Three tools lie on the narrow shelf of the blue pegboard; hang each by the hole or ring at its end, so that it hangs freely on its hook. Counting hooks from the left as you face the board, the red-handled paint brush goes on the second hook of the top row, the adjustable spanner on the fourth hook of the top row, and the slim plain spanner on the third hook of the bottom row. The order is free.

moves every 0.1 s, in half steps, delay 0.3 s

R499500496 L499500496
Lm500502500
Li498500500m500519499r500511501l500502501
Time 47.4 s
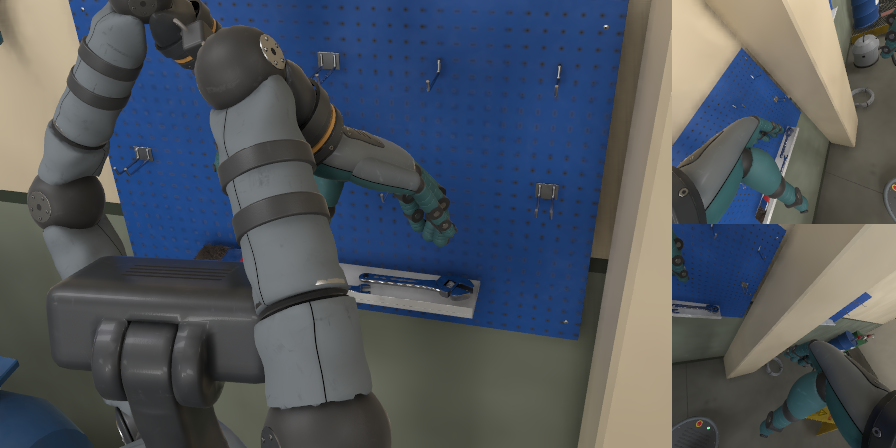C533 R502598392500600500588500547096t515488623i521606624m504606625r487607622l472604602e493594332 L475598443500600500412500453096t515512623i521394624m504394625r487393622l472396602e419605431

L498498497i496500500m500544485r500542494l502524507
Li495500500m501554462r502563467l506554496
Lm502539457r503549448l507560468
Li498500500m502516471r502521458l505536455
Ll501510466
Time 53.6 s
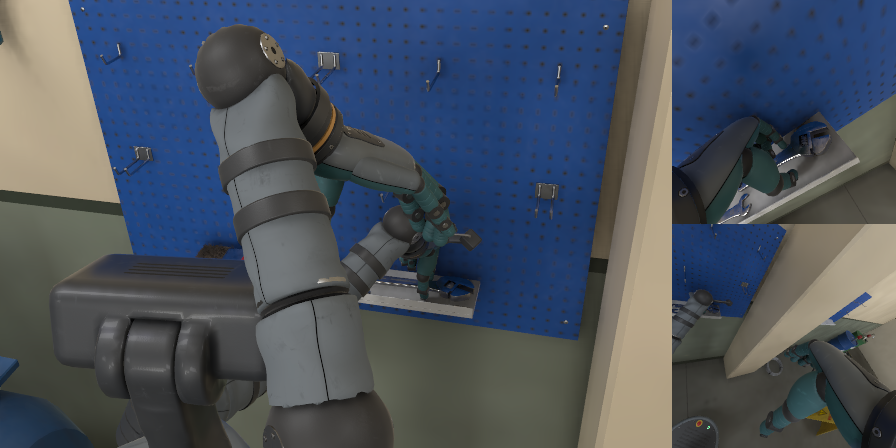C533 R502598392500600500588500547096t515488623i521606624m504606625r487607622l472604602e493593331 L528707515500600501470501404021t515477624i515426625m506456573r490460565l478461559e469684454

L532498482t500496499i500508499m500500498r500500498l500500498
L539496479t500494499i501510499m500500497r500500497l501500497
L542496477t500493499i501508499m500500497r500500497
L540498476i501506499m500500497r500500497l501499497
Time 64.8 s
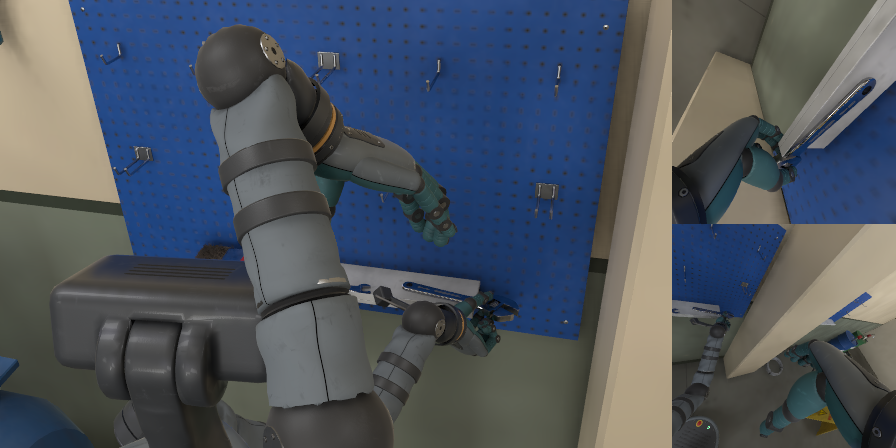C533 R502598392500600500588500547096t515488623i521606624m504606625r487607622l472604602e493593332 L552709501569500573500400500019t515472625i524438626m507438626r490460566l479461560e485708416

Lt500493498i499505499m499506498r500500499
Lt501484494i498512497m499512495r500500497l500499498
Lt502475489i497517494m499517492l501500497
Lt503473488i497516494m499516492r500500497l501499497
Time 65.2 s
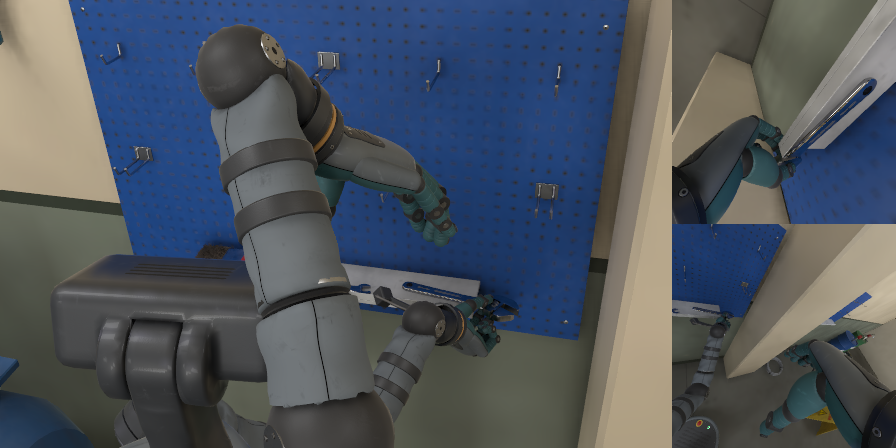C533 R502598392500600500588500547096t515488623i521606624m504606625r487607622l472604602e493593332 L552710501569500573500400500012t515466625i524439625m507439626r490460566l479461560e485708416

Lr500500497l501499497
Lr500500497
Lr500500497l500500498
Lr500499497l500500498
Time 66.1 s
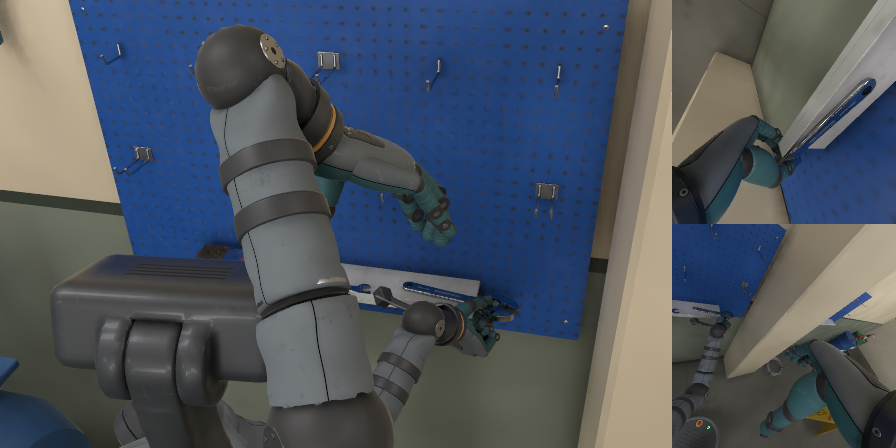C533 R502598392500600500588500547096t515488623i521606624m504606625r487607622l472604602e493593332 L552710501569500573500400500008t515465624i523442626m506442626r490459559l479460553e485708416

L513478488
L506472491
L499466491i498517493m499515493r500499499
L496460491
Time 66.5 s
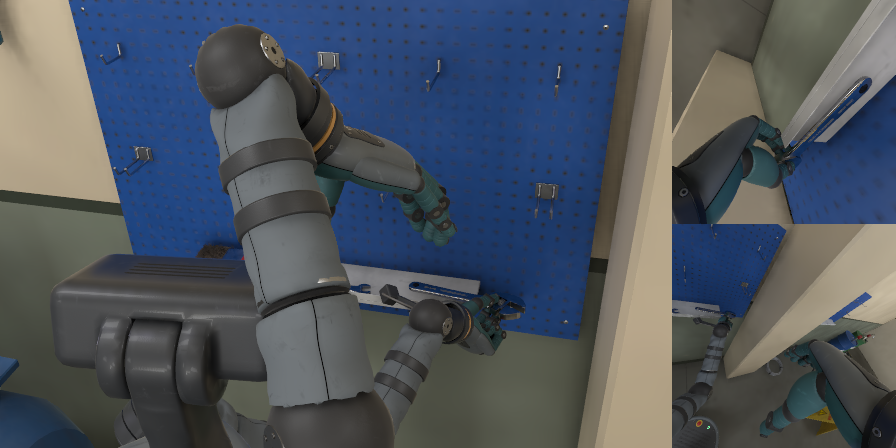C533 R502598392500600500588500547096t515488623i521606624m504606625r487607622l472604602e493593331 L555707500569500573500400500008t515464624i523441626m506442626r490458557l478459552e488706415

L493456490
L490454490t499474489e507490510
L490460490e503492510
L491470491e503494508
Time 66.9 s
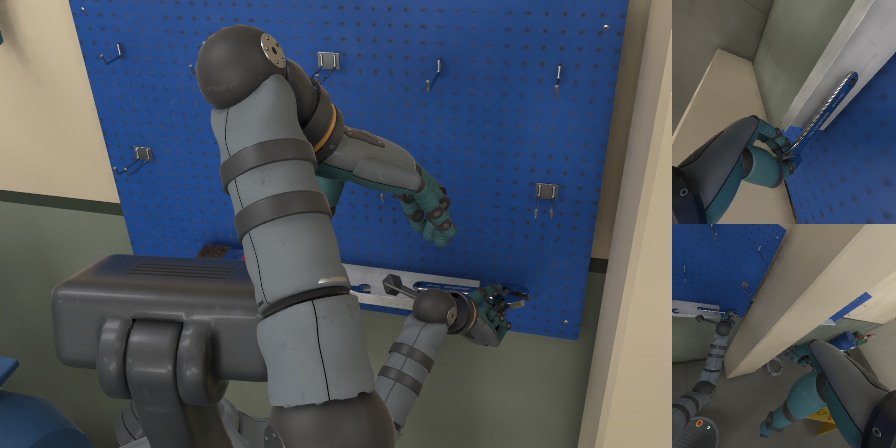C533 R502598392500600500588500547096t515488623i521606624m504606625r487607622l472604602e493593332 L556701499569500573500400500008t518464624i524440626m506443626r490457556l478458551e490704415

L494480495
hold
hold
hold
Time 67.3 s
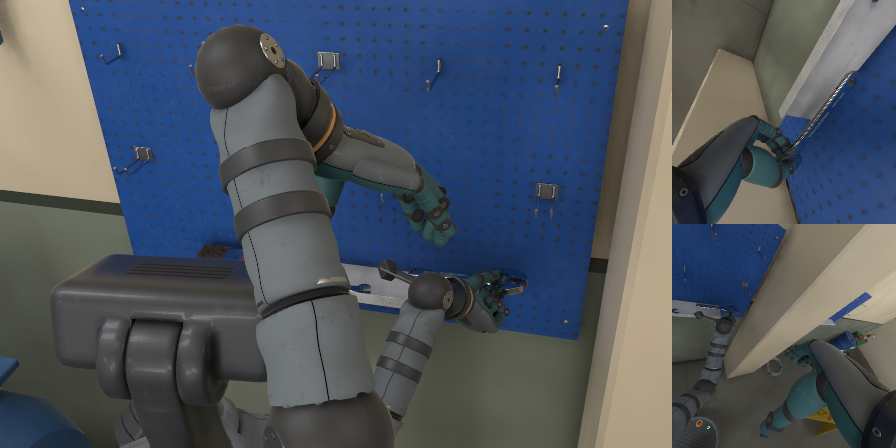C533 R502598392500600500588500547096t515488623i521606624m504606625r487607622l472604602e492593332 L554693497569500573500400500008t517464624i525440626m506443626r490457556l478458551e491702416

hold
L496486491503504500500t498474489e494502509
L489474485506510501500e486506518
L483462480508514501500e480508527
L481452474510518503500e483506527
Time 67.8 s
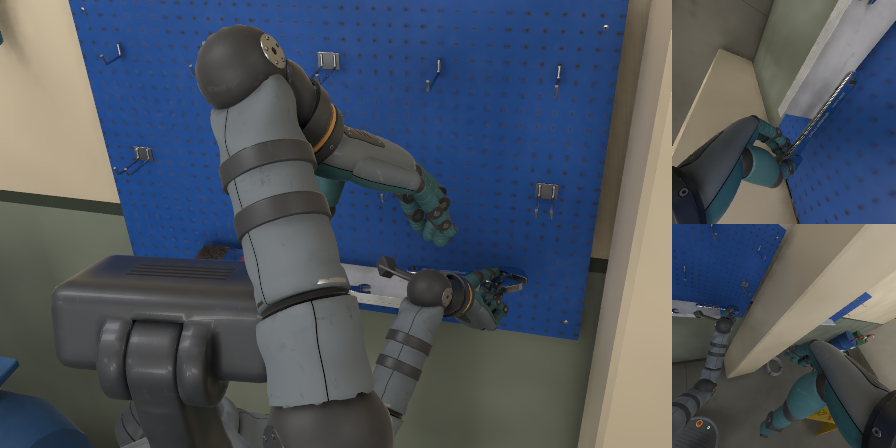C533 R502598392500600500588500547096t515488623i521606624m504606625r487607622l472604602e492594332 L554692497569500573500400500008t517464624i525440626m506443626r490457556l478458551e491702416

L479438468512520503500e492498520
L479424464517524503500e498492518
L480412458521524502500e505484521
L480406455523524501500e509478523
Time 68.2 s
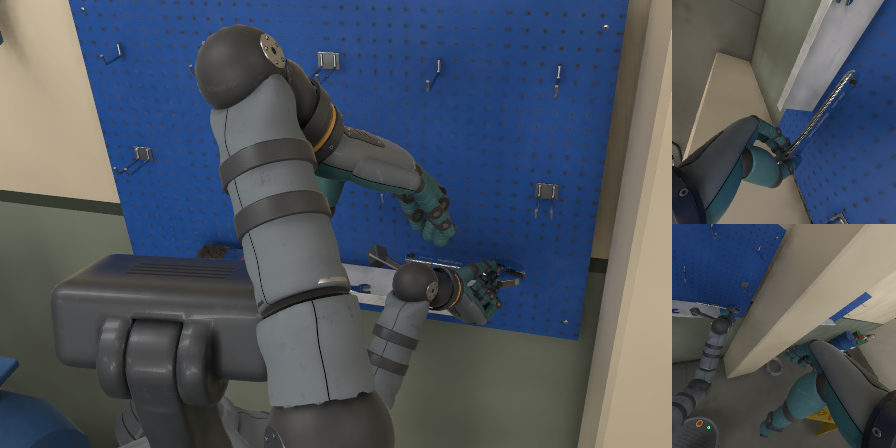C533 R502598392500600500588500547096t515488623i521606624m504606625r487607622l472604602e493593331 L551684493576497565501400495008t517464624i525441626m506443626r490457556l478458551e487704420

L483402456524522500500t497475489i496518492m500513493e512472523
L486402456527520500500e515466524
L487402455527518500500e516462523
L489404454528516497500e517458520
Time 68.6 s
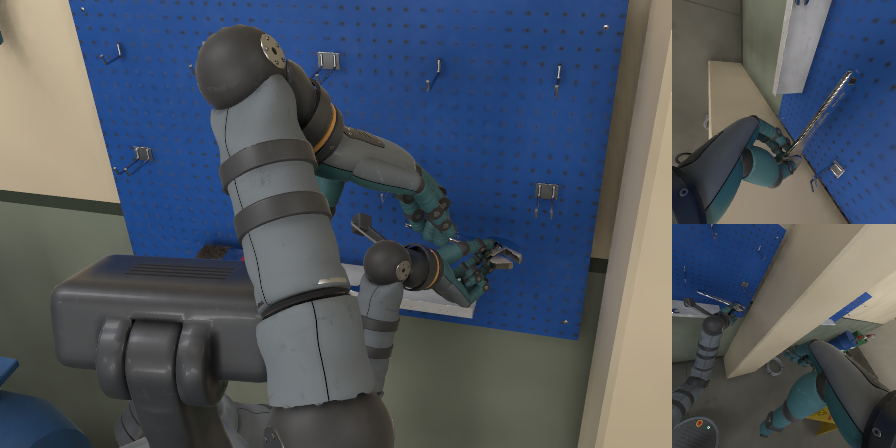C533 R502598392500600500588500547096t515488623i521606624m504606625r487607622l472604602e493593331 L547666484586490550500402481008t517465624i525441626m506443626r490457556l478458551e488701425

L492404454528514497500e518456519
L494404457528512497500e520452518
L498408467525512497500e517446520
L499416478522512496500e509450523
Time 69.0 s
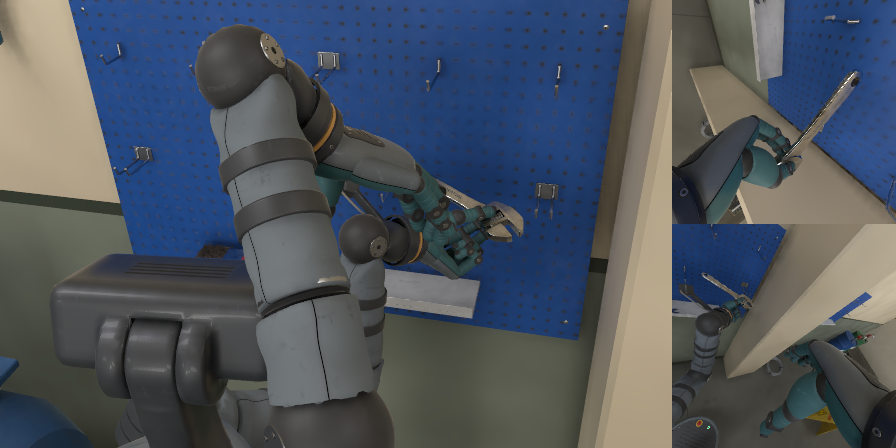C533 R502598392500600500588500547096t515488623i521606624m504606625r487607622l472604602e493593331 L545645474592482535496408462008t516465624i524442626m507443626r490457556l478458551e491693430

L500432493518510497500e498458528
L502446503513508498500e491466531
L501462509509506499500e487474529
L500476510506504501500e488482524
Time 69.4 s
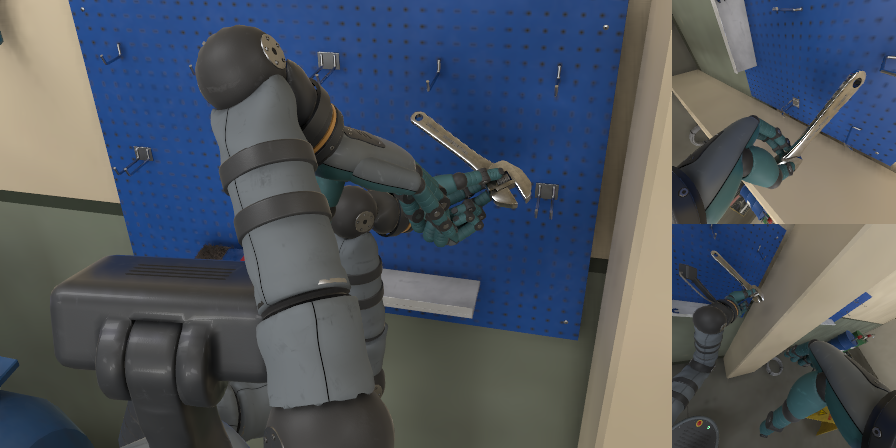C533 R502598392500600500588500547096t515488623i521606624m504606625r487607622l472604602e493593332 L544625467594474522490416446008t515465624i524442625m507442626r490457556l478458551e495681434

L500488503e494492512
Lt500474489i497516494
hold
hold
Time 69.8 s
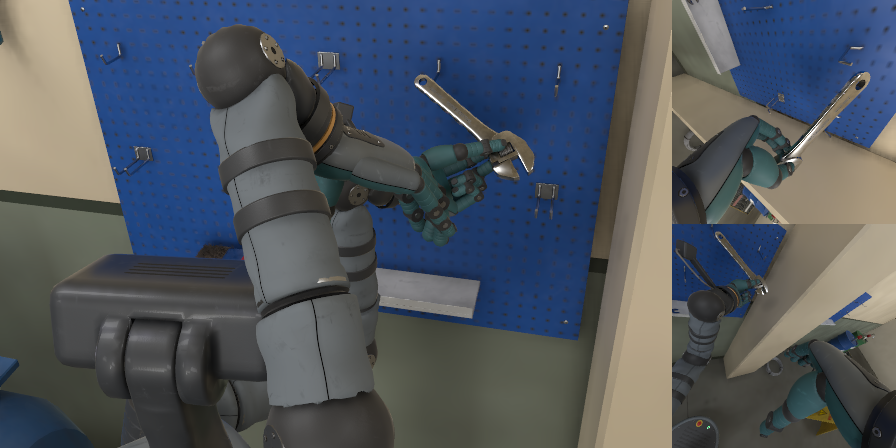C533 R502598392500600500588500547096t515488623i521606624m504606625r487607622l472604602e493593332 L545616469595473516487420441008t514465624i524442625m507442626r490457556l478458551e493674440

L498498497
hold
Lt501474489
hold
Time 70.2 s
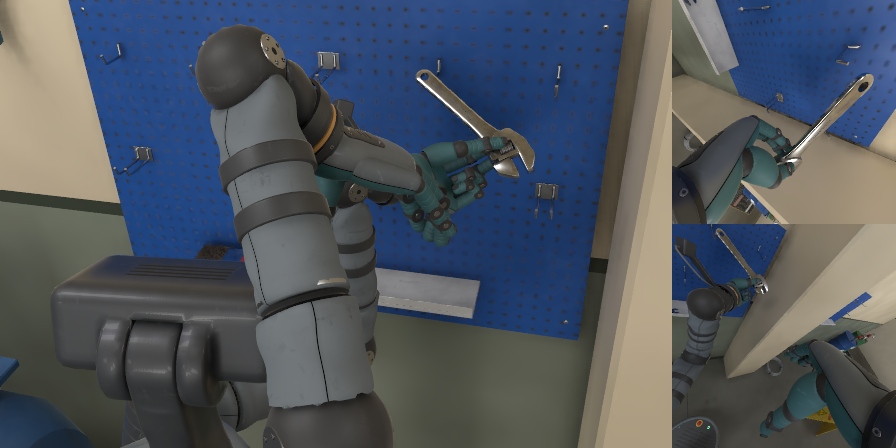C533 R502598392500600500588500547096t515488623i521606624m504606625r487607622l472604602e492594332 L545616469595473515487420441008t514465624i524442626m508442626r490457556l478458551e492674441

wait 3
L499498496t502474489
hold
hold
L502496499496500501500
L504494505490500500500
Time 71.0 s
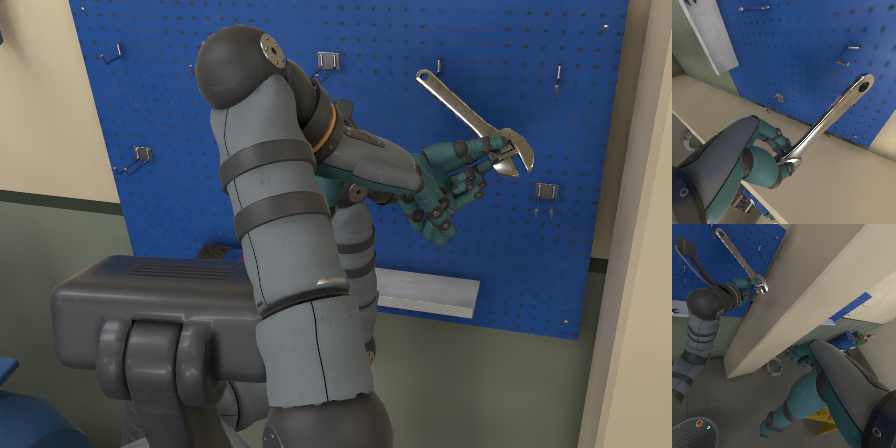C533 R502598392500600500588500547096t515488623i521606624m504606625r487607622l472604602e492594332 L545616469595473515487420441008t514465624i524442626m508442626r490457556l478458551e492674441

L504490512484498502500
L507488517480496502500
L507488517480496502500
L506488515481496501500t503474489m498515493
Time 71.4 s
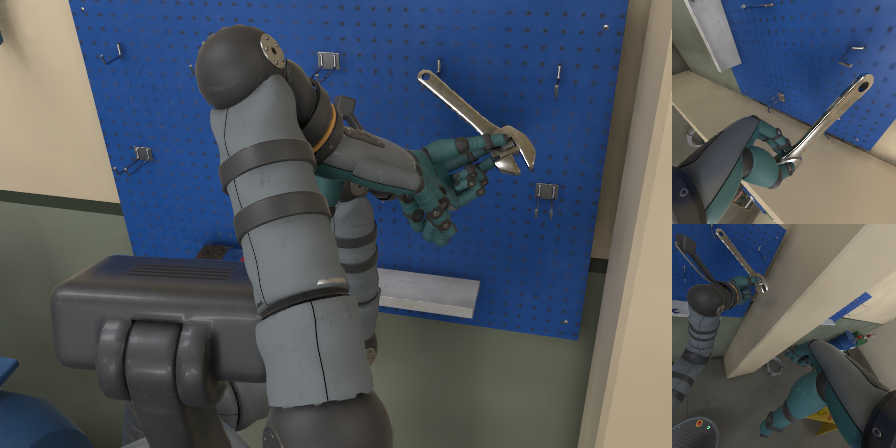C533 R502598392500600500588500547096t515488623i521606624m504606625r487607622l472604602e492594332 L546615471595474517487417445008t515465624i524442626m508442626r490457556l478458551e493673441

L504490512486496501500
L502494506491498501500
L500496500496500501500
hold
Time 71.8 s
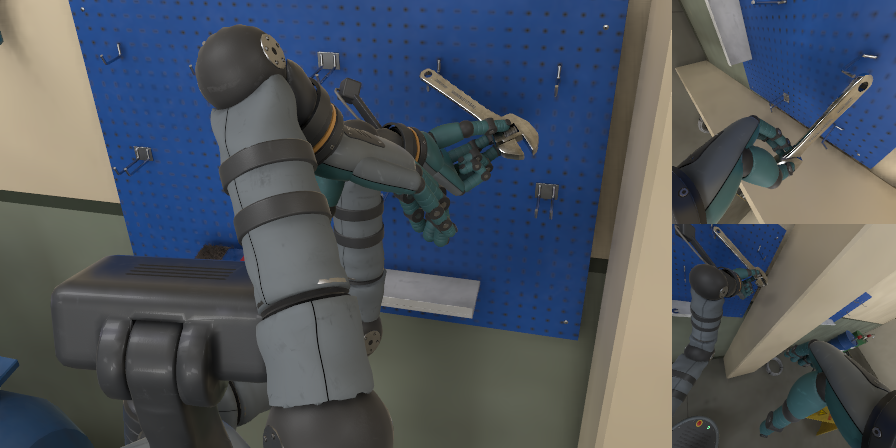C533 R502598392500600500588500547096t515488623i521606624m504606625r487607622l472604602e492594332 L548613476595478524490410459008t515465624i524442626m508442626r490457556l478458551e495665440

L499496496
hold
hold
hold
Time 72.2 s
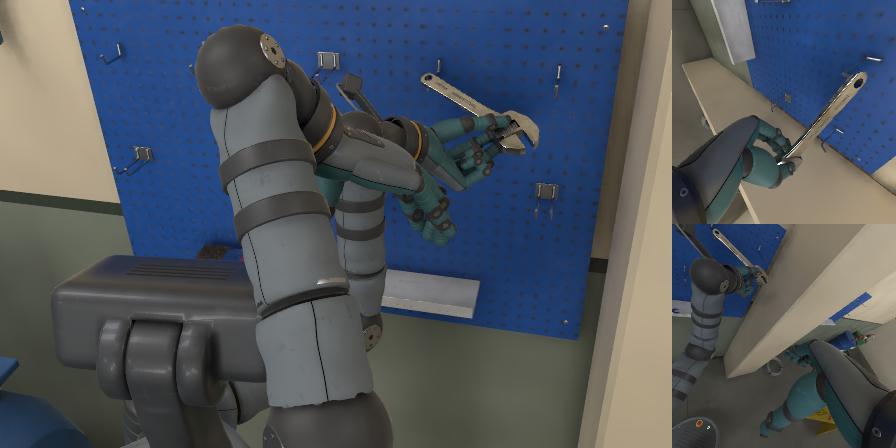C533 R502598392500600500588500547096t515488623i521606624m504606625r487607622l472604602e492594332 L548613477595479525490408462008t516465624i524442626m508442626r490457556l478458551e495663440

L498502497504498502500
L497504500507496503500
L500508503507496503500
L501510502505496504500
L503510500504496502500
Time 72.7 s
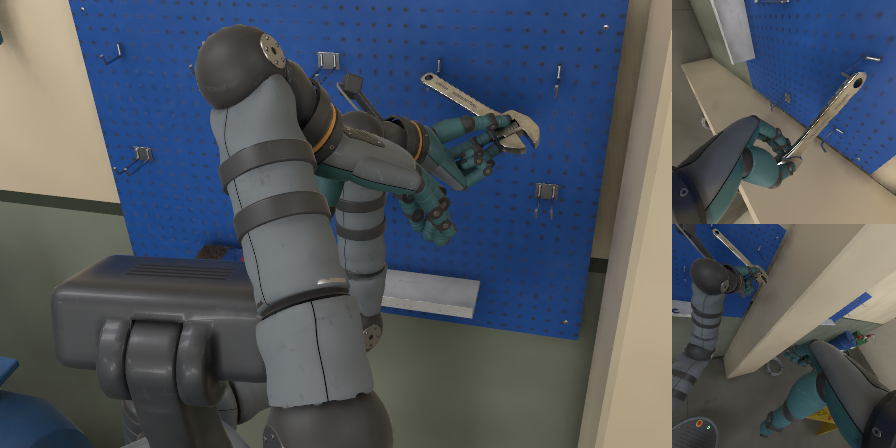C533 R502598392500600500588500547096t515488623i521606624m504606625r487607622l472604602e492594332 L548613477595480525491408461008t516465624i524442626m508442626r490457556l478458551e495663440

L501508502504496502500
L500508500
L499506498
L499504498
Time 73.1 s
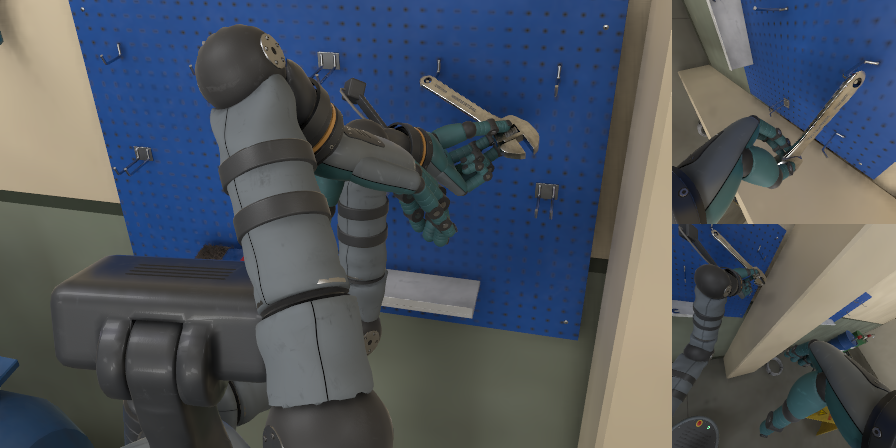C533 R502598392500600500588500547096t515488623i521606624m504606625r487607622l472604602e492594332 L548616478594481527494410458008t516465624i524442626m507442626r490457556l478458551e494666440

hold
hold
L499498496
hold
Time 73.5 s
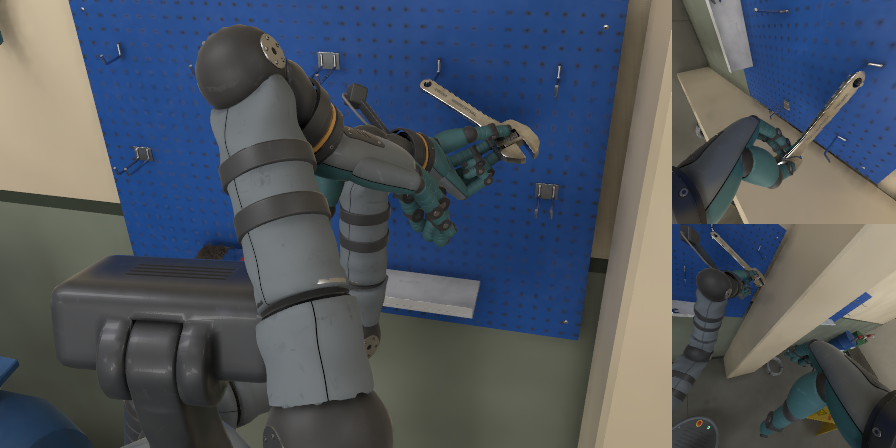C533 R502598392500600500588500547096t515488623i521606624m504606625r487607622l472604602e492594332 L549618479594481528495410457008t516465624i524442626m507442626r490457556l478458551e494667440

hold
L494508495510506500500
L488518497520510500500
L484524502526514501500
L482528503528516502500e467554516
L482532506530516503500e461554518
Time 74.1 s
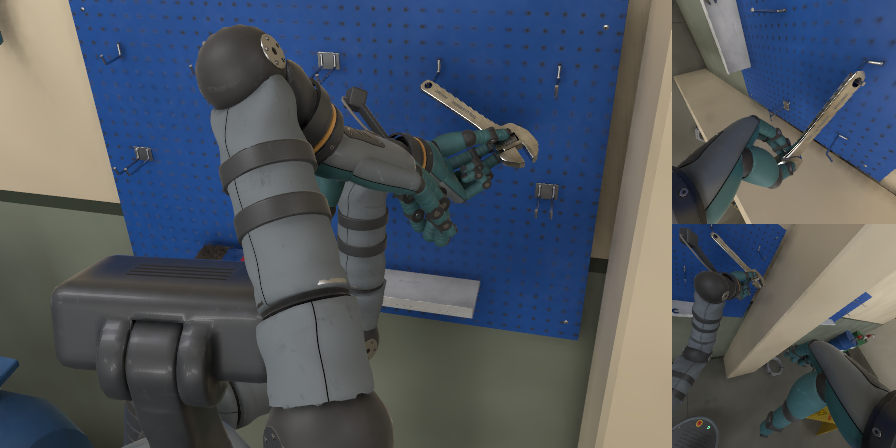C533 R502598392500600500588500547096t515488623i521606624m504606625r487607622l472604602e492594332 L548620479595480524494412453008t516465624i524442626m507442626r490457556l478458551e493669441

L484532509531514505500e460550517
L484532512531514505500
L482530513532512507500
L482528516530512508500
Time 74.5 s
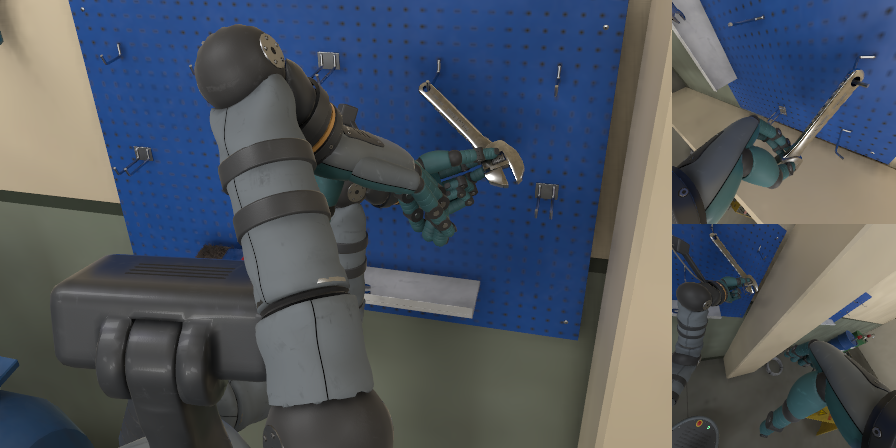C533 R502598392500600500588500547096t515488623i521606624m504606625r487607622l472604602e492593332 L545627480597478509489424436008t516465624i524442626m507443626r490457556l478458551e487680444

L483528517530512508500
L482526520531510509500
L483524525531510509500
L484522526530508511500
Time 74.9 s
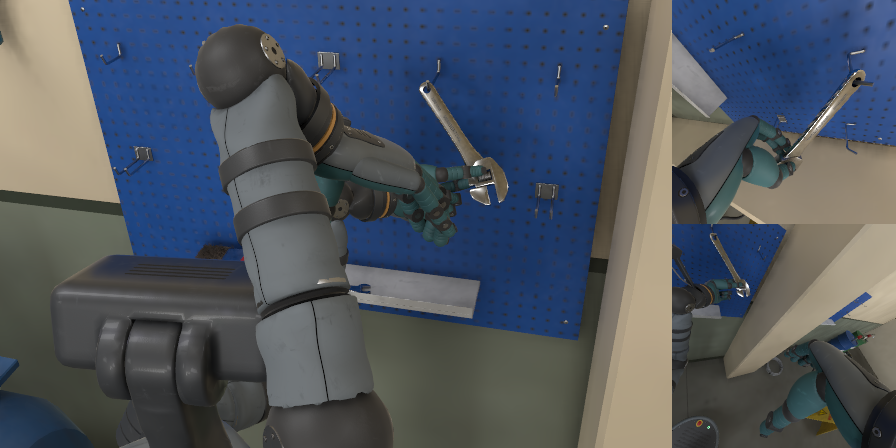C533 R502598392500600500588500547096t515488623i521606624m504606625r487607622l472604602e493593332 L541634484598483494485440421008t516465624i524442626m507443626r490457556l478458551e478689447

L484520529530506511500
L485518531531504512500
L483518532531504512500
L482514533531502515500
